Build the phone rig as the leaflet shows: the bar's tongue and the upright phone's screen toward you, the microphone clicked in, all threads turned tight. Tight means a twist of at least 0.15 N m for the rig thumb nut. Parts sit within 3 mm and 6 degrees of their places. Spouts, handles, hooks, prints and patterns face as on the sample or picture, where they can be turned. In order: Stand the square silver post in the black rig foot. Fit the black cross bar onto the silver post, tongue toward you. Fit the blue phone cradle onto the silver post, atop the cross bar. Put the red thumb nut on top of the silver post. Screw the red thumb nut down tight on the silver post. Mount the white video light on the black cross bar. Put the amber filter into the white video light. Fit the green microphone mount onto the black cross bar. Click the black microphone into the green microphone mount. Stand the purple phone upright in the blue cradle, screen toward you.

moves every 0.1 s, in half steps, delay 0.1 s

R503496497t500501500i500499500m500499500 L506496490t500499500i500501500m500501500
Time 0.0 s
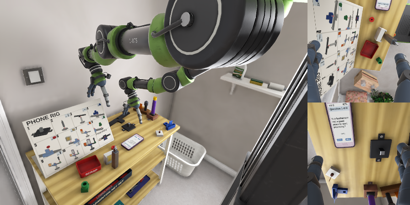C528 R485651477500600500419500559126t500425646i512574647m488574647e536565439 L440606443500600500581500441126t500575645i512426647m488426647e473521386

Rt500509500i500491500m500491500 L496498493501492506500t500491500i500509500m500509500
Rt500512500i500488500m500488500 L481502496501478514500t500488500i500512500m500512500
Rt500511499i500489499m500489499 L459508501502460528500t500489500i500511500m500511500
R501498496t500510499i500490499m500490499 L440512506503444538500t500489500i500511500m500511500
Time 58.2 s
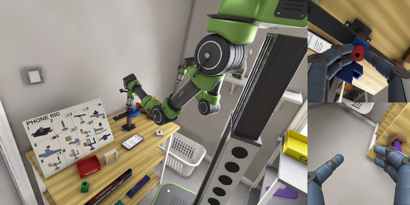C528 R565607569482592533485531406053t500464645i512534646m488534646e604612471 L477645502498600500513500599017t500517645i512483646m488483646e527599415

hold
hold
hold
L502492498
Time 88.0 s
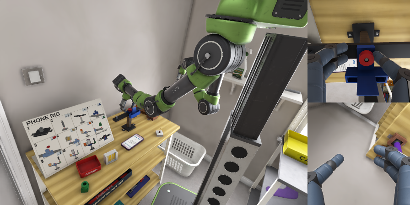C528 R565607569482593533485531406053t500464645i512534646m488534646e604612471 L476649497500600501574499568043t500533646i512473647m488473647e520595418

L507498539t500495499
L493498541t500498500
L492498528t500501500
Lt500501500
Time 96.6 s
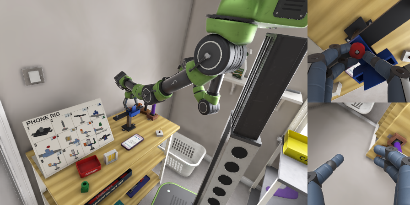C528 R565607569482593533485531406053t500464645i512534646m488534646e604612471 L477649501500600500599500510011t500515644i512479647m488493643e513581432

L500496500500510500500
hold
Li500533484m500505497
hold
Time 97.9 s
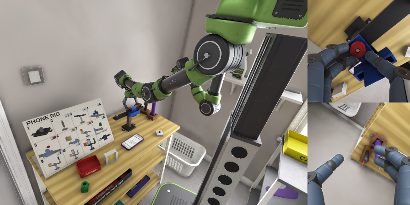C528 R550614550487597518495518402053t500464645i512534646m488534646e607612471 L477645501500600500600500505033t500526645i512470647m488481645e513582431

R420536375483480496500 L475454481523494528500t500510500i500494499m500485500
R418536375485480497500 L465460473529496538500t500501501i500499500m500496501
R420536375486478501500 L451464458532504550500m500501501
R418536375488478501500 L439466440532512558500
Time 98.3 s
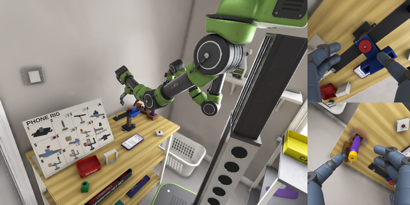C528 R537620531489599508506509401053t500464645i512534646m488534646e609612473 L473638499485598512599514509063t500541645i512461647m488460646e518592422

R420536375488478503500 L430468420525526566500
R418536375491478504500 L424472402518538570500
R420536375491478504500 L421476389507550568500
R420536375491478506500 L421480379497558566500
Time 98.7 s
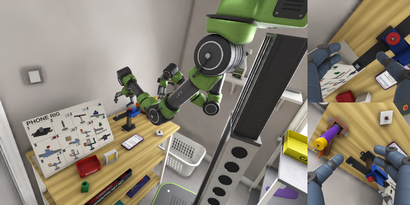C528 R526625515487599502516504401053t500464645i512534646m488534646e609612475 L462634490460587528591541502062t500540646i512461647m488461647e524600412

R420536375491478506500 L424482374487564560500
R420536375492478508500 L427486369478568554500
R420536375492478508500 L431488368470570550500
R420536375492478508500 L432490366463570545500
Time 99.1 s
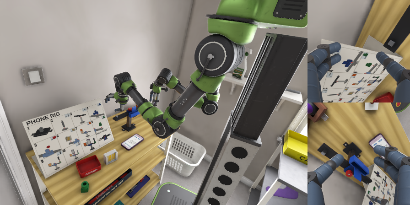C528 R512631493484599496528501404053t500464645i512534646m488534646e603612477 L448630469444571543565570470062t500540646i512461647m488461647e531606397

R422538376494478508500 L432492366460570542500
R422538376494478508500 L434494365458570538500
R422538376494478508500 L434494365455570537500
R422538376494478508500 L436494365453570535500
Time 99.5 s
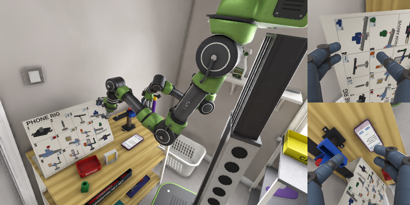C528 R500637477482598492538500408053t500464645i512534646m488534646e597612477 L438629452445567550536573441062t500540646i512461647m488461647e532608391

R422538376494480510500 L436494365451568536500
R422540376494480510500 L438494364448568534500
R424540376494480510500 L438494364446566533500
R425542378494480510500 L438492364446566533500
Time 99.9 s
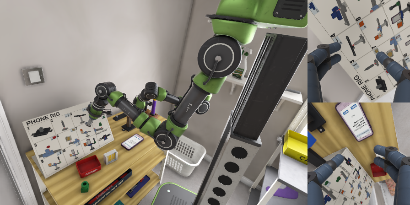C528 R488643458479597487548499412053t500464645i512534646m488534646e588611473 L427628431451570552496558419062t500540646i512461647m488461647e531608386

R425544380496480509500 L438492364446564533500
R426548382496480509500 L438494364446564533500
R428554383495480507500 L439494366444562533500
R431560387494480508500 L439494366444560531500
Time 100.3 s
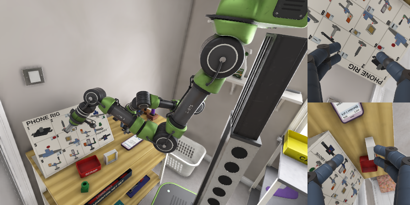C528 R474651437476596483558500419053t500464645i512534646m488534646e575608465 L416628408457576548454527415062t500540646i512461647m488461647e529608381

R440568399495482507500 L439492366442558532500
R450572417495486507500 L439492370442556532500
R467568444 L443490376444552531500
R481560470 L449492386447546531500
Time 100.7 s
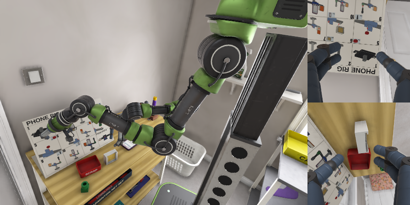C528 R464661421475594478565500424053t500464645i512534646m488534646e566603459 L406627388457582538428494431062t500540646i512461647m488461647e525607377

R493540487498498502500 L460492407457538526500
L469492427466528520500
L481494455476518514500
R502502502
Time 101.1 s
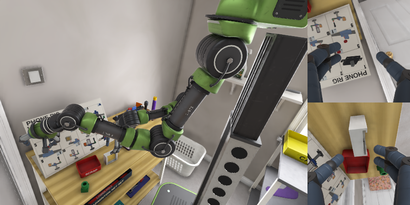C528 R462668419475594478566500425053t500464645i512534646m488534646e564602458 L399626374453583529418472450062t500540646i512461647m488461647e523606374

hold
L502498498
hold
hold
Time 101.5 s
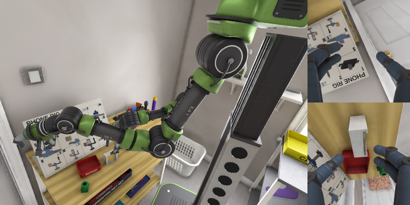C528 R462668419474594477566500425053t500464645i512534646m488534646e564602458 L398626371452583526417466455062t500540646i512461647m488461647e523606373

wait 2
L503496503
R503498503 L505496505
hold
L505498505
R502498502
hold
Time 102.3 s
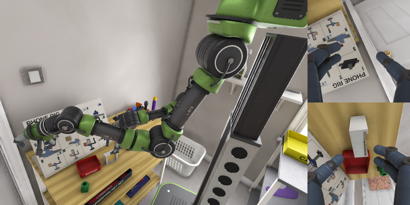C528 R462668419474594477566500425053t500464645i512534646m488534646e564602458 L398626371452583526417466455062t500540646i512461647m488461647e523606373

hold
R502522500t500503500i500497500m500497500
R502544500500498500500t500511500i500488500m500488500
R502558502t500512500
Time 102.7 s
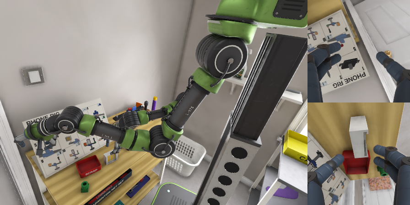C528 R462670419474594477566500425050t500466645i512533647m488533646e564602458 L398626372452583526417466455062t500540646i512461647m488461647e523606373

R502554502t500511500i500488500m500488500
R504538501t500511500i500488500m500488500
R504522501t500511500i500488500m500488500
Rt500502499i500498499m500498499
